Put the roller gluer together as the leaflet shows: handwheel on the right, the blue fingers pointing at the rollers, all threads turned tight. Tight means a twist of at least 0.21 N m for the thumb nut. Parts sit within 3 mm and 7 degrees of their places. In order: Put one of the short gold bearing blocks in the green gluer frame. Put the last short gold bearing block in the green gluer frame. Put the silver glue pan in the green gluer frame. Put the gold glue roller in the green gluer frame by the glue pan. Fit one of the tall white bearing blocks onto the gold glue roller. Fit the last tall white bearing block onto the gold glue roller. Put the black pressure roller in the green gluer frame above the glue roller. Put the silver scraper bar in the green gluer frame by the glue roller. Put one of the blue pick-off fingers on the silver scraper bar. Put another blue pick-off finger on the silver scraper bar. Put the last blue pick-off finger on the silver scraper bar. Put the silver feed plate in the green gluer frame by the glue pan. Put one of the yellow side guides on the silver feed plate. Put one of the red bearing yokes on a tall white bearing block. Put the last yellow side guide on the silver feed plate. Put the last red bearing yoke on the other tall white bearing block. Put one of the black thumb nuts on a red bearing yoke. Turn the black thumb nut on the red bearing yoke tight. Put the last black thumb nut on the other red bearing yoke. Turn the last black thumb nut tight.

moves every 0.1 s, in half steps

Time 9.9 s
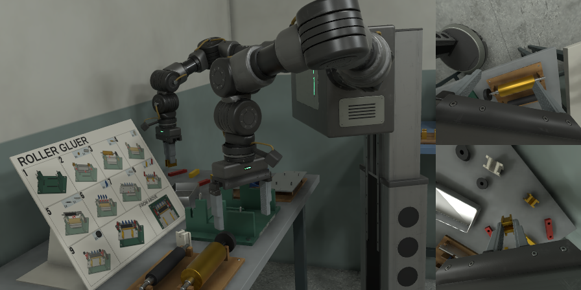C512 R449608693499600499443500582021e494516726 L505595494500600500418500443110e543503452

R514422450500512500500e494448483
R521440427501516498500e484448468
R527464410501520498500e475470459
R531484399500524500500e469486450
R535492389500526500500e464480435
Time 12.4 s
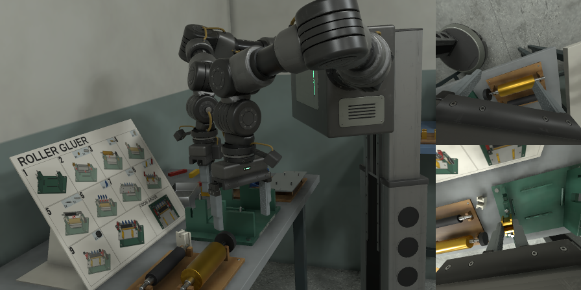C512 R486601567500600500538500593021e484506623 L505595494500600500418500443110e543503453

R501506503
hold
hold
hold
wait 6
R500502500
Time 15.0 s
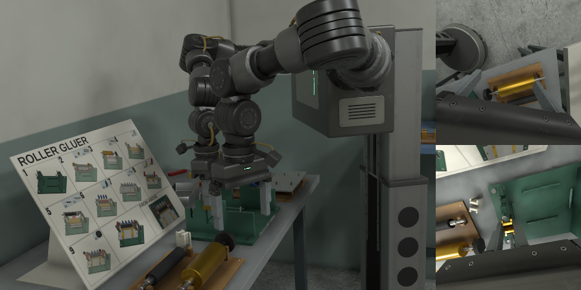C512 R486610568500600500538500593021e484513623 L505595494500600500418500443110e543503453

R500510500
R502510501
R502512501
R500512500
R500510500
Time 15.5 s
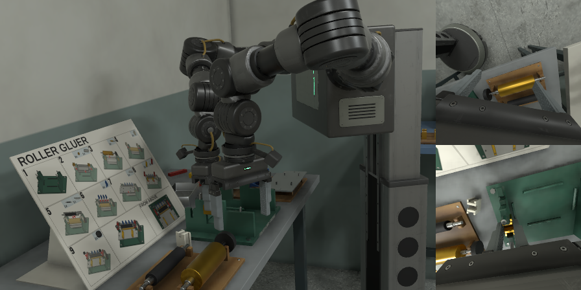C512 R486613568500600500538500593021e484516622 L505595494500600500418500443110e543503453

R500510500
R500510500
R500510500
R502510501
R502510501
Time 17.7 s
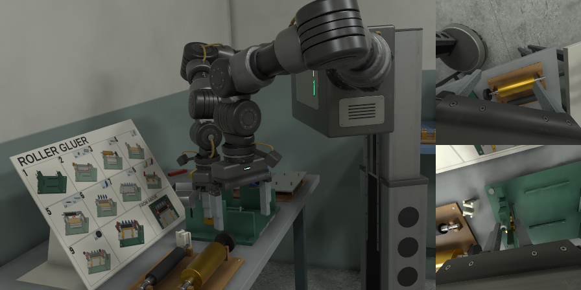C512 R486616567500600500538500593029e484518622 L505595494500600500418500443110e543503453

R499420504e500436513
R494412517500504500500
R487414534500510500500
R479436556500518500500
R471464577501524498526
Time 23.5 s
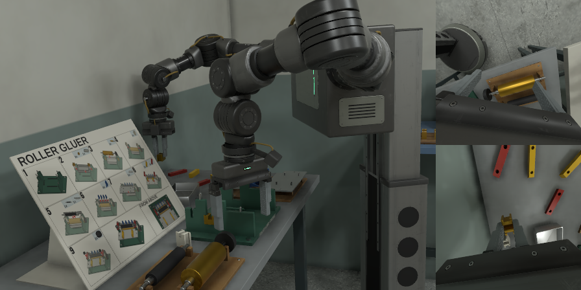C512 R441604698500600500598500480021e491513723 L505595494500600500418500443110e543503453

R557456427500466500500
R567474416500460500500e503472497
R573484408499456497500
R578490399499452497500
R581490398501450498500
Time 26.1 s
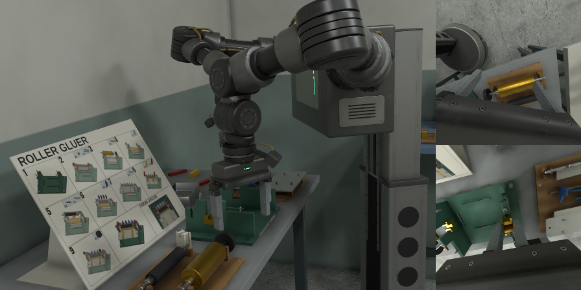C512 R506601614500600500538500592021e474506658 L505595494500600500418500443110e543503453

hold
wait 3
R499502502
R499506502500498500500
R499510502
R500512500
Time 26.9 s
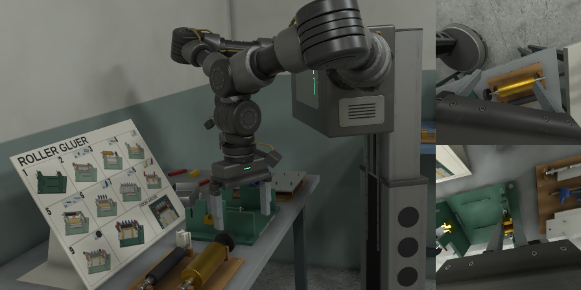C512 R505603614500600500538500593021e474507658 L505595494500600500418500443110e543503453

R500512500
R502510501
R502510501
R500510500
R500512500
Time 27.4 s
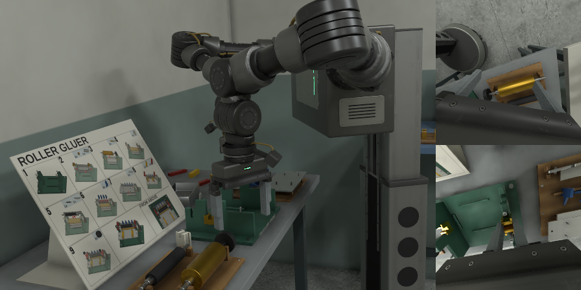C512 R505606614500600500538500593021e474510658 L505595494500600500418500443110e543503453

R502512501
R502510501
R500510500
R500510500
R500510500
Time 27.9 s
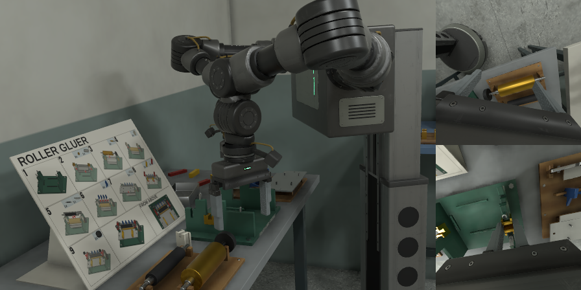C512 R506609614500600500538500593021e473513658 L505595494500600500418500443110e543503453

R500510500
R499512502
R499512502
R500510500
R502510501
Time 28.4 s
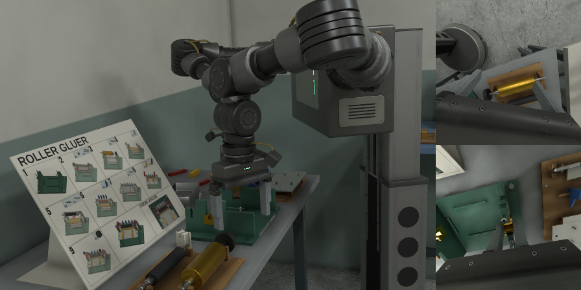C512 R506612614500600500538500593021e473516657 L505595494500600500418500443110e543503453

R502510501
R500510500
R500510500
R500510500
R500510500
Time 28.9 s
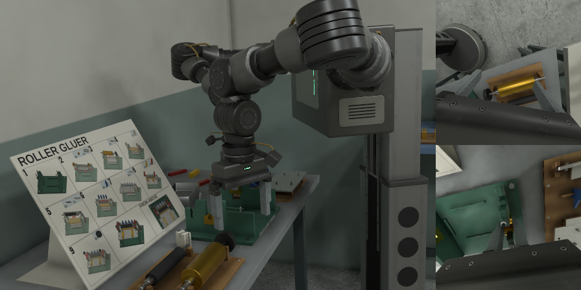C512 R506615614500600500538500593021e473519657 L505595494500600500418500443110e543503453

R502512501
R501512503
R499510502
R500510500
R502510501
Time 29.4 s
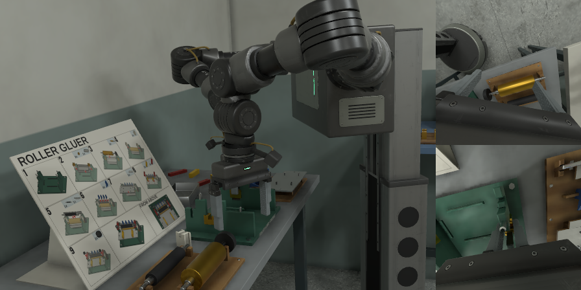C512 R506618614500600500538500593021e473522657 L505595494500600500418500443110e543503453

R502510501
R502510501
R501510503
hold
R500498500
hold
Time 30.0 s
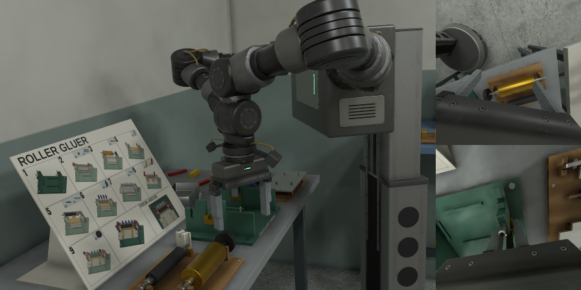C512 R506620614500600500538500593021e473524657 L505595494500600500418500443110e543503452

hold
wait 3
R500500500500500500510
R500500500500500500508
hold
hold
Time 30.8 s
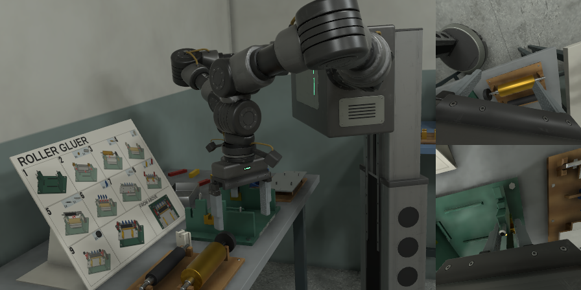C512 R506620614500600500538500593029e473524657 L505595494500600500418500443110e543503453

hold
hold
R501482503
R501462503
R500438500
R497422503500502500500
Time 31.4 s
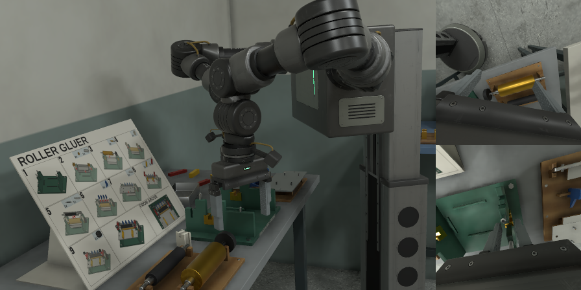C512 R506610614500600500538500593029e473517658 L505595494500600500418500443110e543503453

R488416510500512500500
R473422522500524500500
R454448536500538500500
R441478550500550500540
R431506560500560500540e504500591
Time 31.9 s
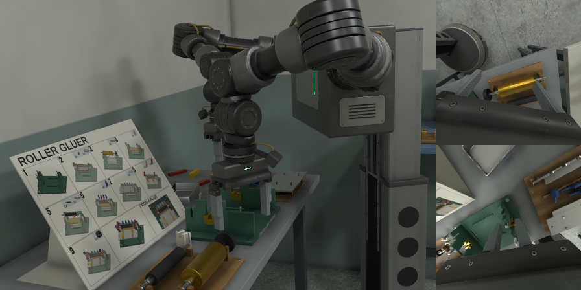C512 R495596623500600500566500575029e475503672 L505595494500600500418500443110e543503452

R426524562500564500540
R420534566500570500540
R417536569500574500540
R416536571499574502540
R419534568501568503540
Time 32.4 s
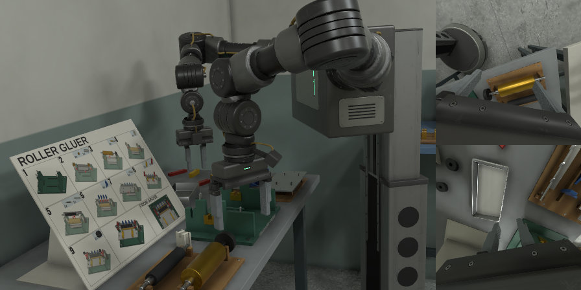C512 R473605642500600500598500519043e478510695 L505595494500600500418500443110e543503452

R429532559502560501540e511520545
R445530546500548500540e508518529
R458536531499536502540
R473544522501524503539
R484542513501514503500
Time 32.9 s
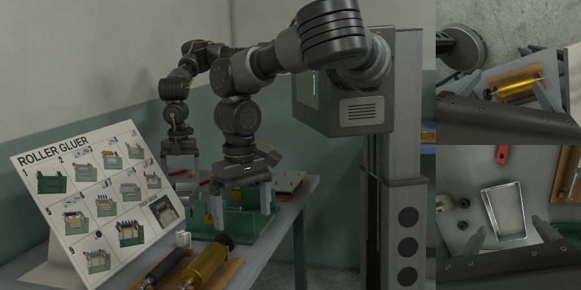C512 R461615652500600500599500483104e479518702 L505595494500600500418500443110e543503453

R494532504
R500518500500500500500
hold
hold
hold
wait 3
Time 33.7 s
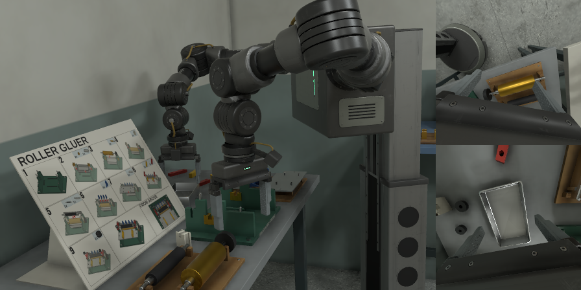C512 R461619652499600500598501482108e479521702 L505595494500600500418500443110e543503452

R501512498
R499526497498498499500
R499538497
R500540500
R500534500
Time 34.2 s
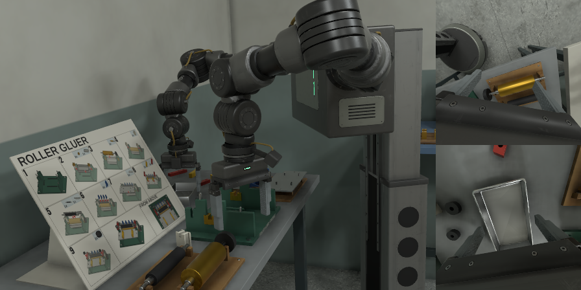C512 R460626651500600500599500483108e479526701 L505595494500600500418500443110e543503453

R502524501
hold
R500502500
hold
R500500500500500500470
hold
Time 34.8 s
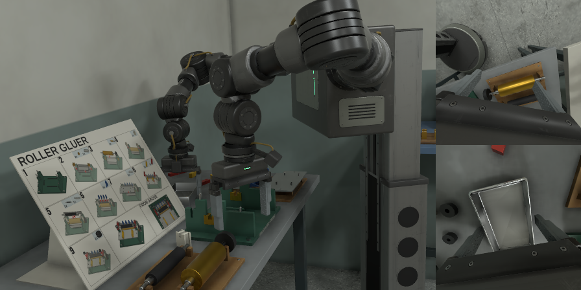C512 R460629651500600500599500483106e479528701 L505595494500600500418500443110e543503453

hold
hold
hold
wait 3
R500480500
R503458499e497464501
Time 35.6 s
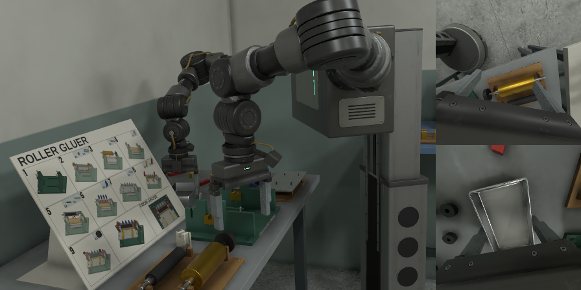C512 R461628651500600500599500483090e479527701 L505595494500600500418500443110e543503453

R508432490e499448502
R520416480500502500500
R535416464500504500500
R549426450500506500500
R561438433501508498500e488450446
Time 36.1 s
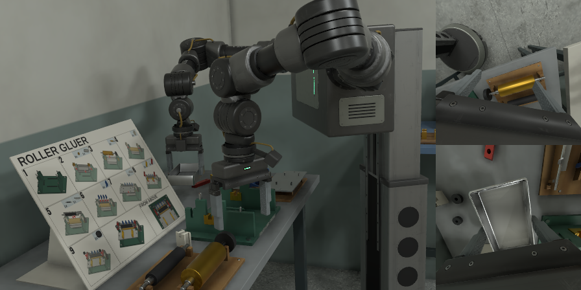C512 R467608644499600499598501480090e478514699 L505595494500600500418500443110e543503453

R568448421501508498500e486440424
R570450409501510498500e486448405
R565448400500510500500e490458396
R558448396500510500500e496460392
R552450395500510500500e502462392
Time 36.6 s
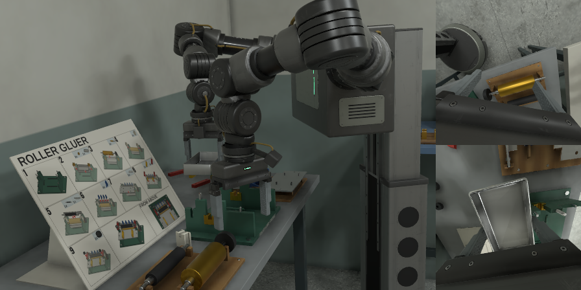C512 R483596623499600500596501472090e475501674 L505595494500600500418500443110e543503453

R547454398498510499500e514450394
R540462404498510499500e521450399
R537486413500508500500e518476406
R530514424500506500500e512510415
R520548446498504499500e503540435
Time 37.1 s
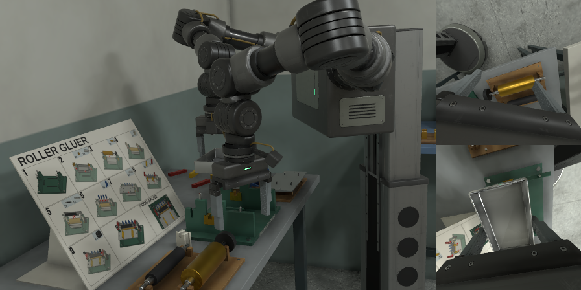C512 R495589595500600500593501463090e479494648 L505595494500600500418500443110e543503453

R512574468498504499500e496560454
R507588488e492570471
R503590499e488582487
R499586502
R499580502
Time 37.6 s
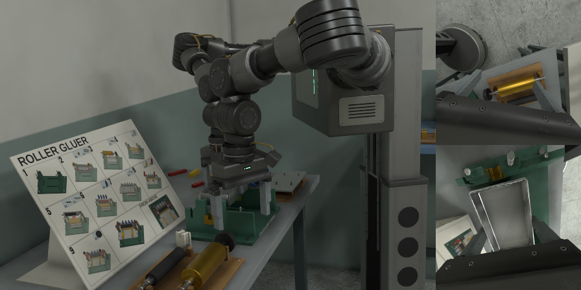C512 R496612590500600500592500462090e476514640 L505595494500600500418500443110e543503453

R501560503
R501538503
R502516501
hold
R499498502
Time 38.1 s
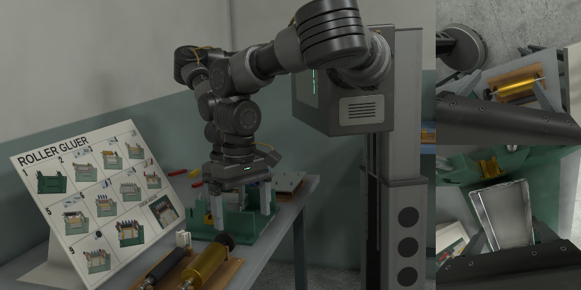C512 R496621591500600500592500462090e476522639 L505595494500600500418500443110e543503453

hold
hold
hold
hold
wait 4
R500502500
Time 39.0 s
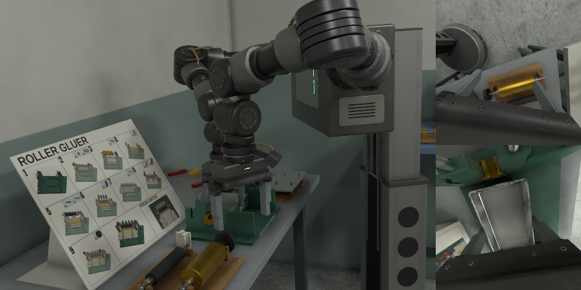C512 R496621591500600500592500462090e476522640 L505595494500600500418500443110e543503453

R502506501
R502508501500498500500
R500510500
R500510500
R500510500
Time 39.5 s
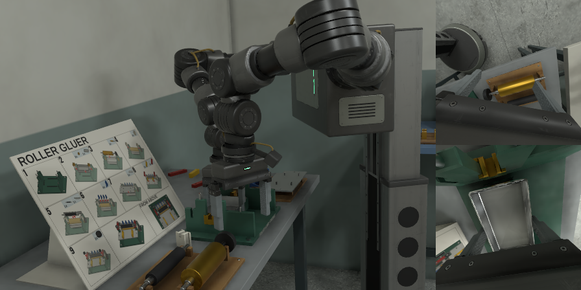C512 R496624591500600500593500463090e476524639 L505595494500600500418500443110e543503453

R500508500
R502508501
R502510501
hold
R500502500
R500498500
hold
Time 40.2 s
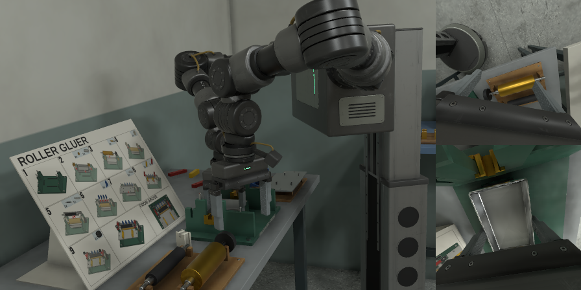C512 R496627591500600500593500463090e477526639 L505595494500600500418500443110e543503453

hold
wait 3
R499500502500500500510
R499500502500500500508
hold
R500500500
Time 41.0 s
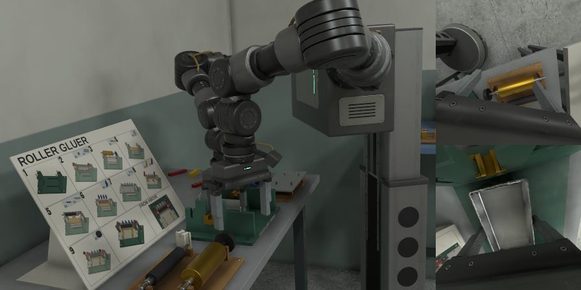C512 R496627591500600500593500463098e477526639 L505595494500600500418500443110e543503453

hold
hold
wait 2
R500482500 L492502505500512500460
R500460500 L479506511500528500460
R499434502 L466510517500544500460
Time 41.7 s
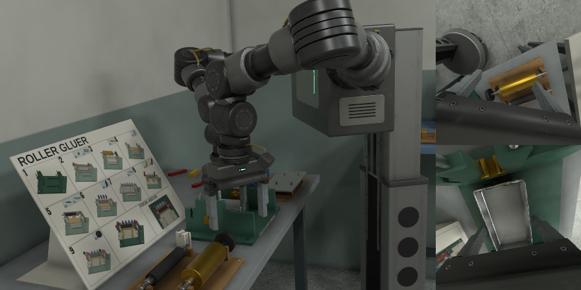C512 R496621591500600500593500463098e476523640 L502596495500600500411500455101e540503454

R500416504 L456514522500558500460
R500408513 L446518529500572500500
R497410526e501422532 L442518530500578500500e439496539
R491426552502500501500 L447516527499570502500e449500534
R492444574 L455516524499558502500e462516522
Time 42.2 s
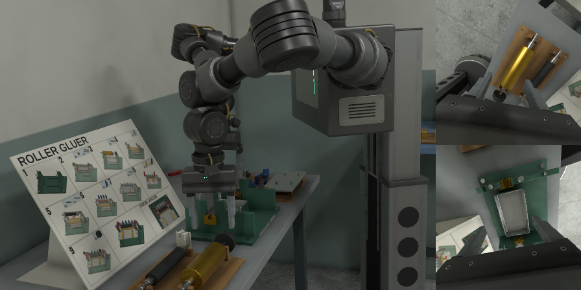C512 R495599599499600500593501463098e476504648 L488601502500600500402500517068e526503462

R490468590 L465528519499544502500e468528518
R488486602 L474540512500534500500
R486496612 L485542507500520500500
R484498622 L495536502
R486500625 L499518502
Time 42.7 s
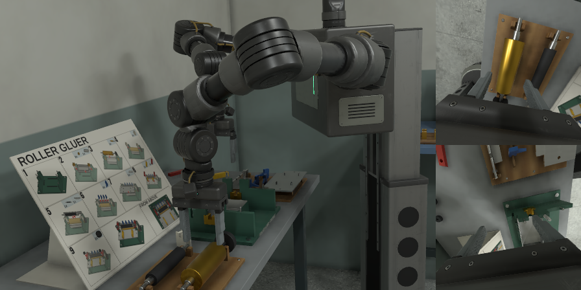C512 R492595628499600500593501463098e475500677 L484610505501600500408501538068e519510466

R485500627e526500636 L502504501
R486500625e538498634
R486498623
R484498624
R484500624
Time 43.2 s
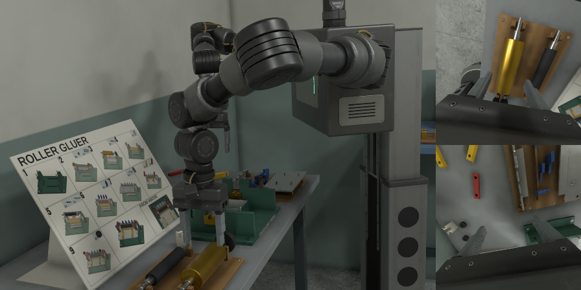C512 R488595662499600500593501463098e487502714 L484610505500600500407500538068e519510466

R483500626
R485500620e585512604
R489498605e577508580
R490498584
R491498559
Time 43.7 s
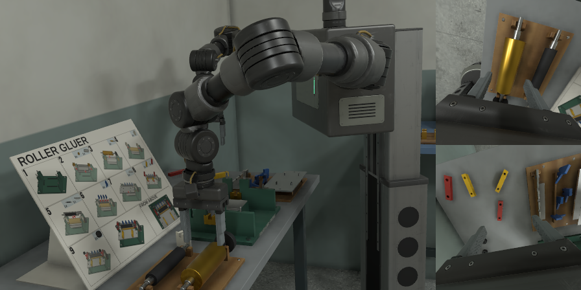C512 R485595688499600500593501463098e509506739 L484610505500600500407500538068e519510466

R494500538
R497500518
hold
hold
hold
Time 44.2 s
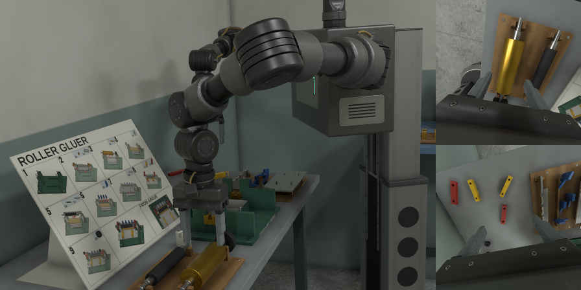C512 R484595693499600500593501463098e512507743 L484610505500600500407500538068e519510466

hold
L500500500
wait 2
L502518501
L503536503
L503550503
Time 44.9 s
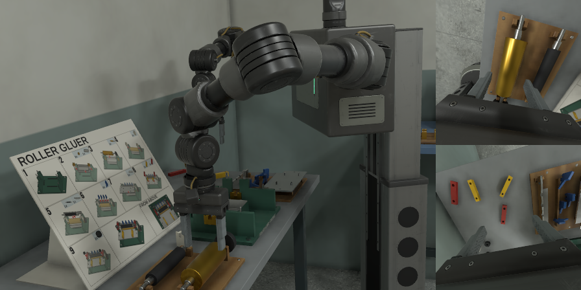C512 R484595693499600500593501463098e512507742 L484614505501600500407500538068e518513467

L499552502e497548497
L500546500499500502500
L503534499
L500518500
hold
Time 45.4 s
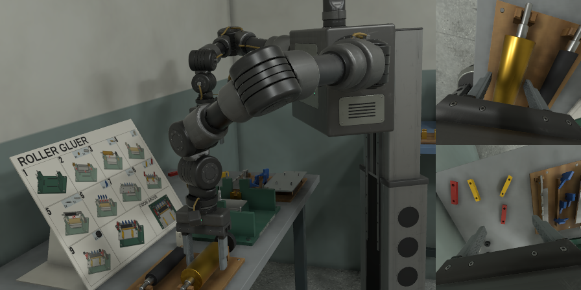C512 R484595693499600500593501463098e512507742 L484625505500600500407500538068e517522467

hold
L500500500500500500470
hold
hold
hold
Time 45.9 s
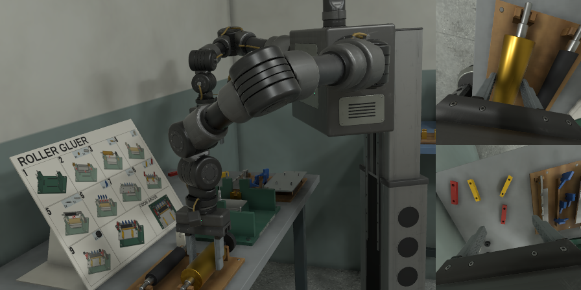C512 R484595693499600500593501463098e512507742 L484625505500600500407500538049e517522467

hold
hold
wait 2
L500480500
L500460500
L499432502
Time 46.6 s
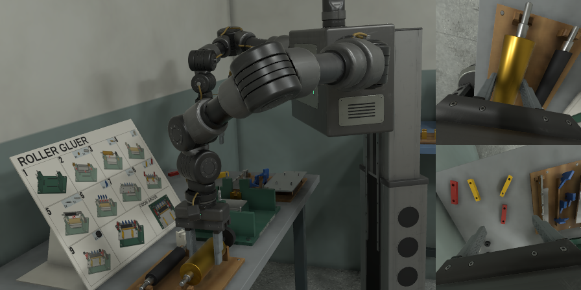C512 R484595693499600500593501463098e512507742 L484620505500600500407500538049e518520466

L501406503
L502396507
L502398518e511438500
L505408538e497442514
L508422559e484448526
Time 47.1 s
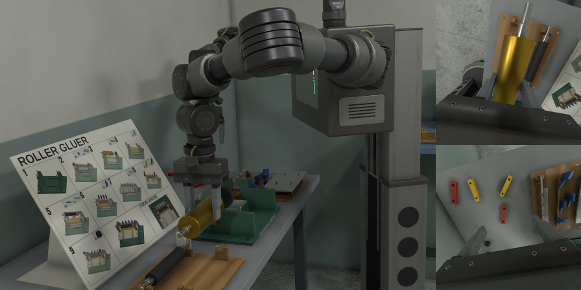C512 R484595693499600501593501463098e512507742 L485596511500600500407500537049e520505466

L511444579500502500500e468460539
L512464594e456458556
L513476607e444456575
L515482614e441464585
L517486620e440476593
